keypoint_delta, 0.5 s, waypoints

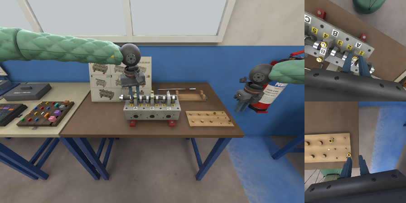R 471 441 464, 1 100 0, 98 -1 18, 21. L -92 370 494, 0 100 0, -97 0 -24, 21. Base. Head 0 39. Camera 531, 0 64 77, 100 0 0

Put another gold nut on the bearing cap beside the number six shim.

R476536488498499499497500500 L495482500519501477485500525 B500500500
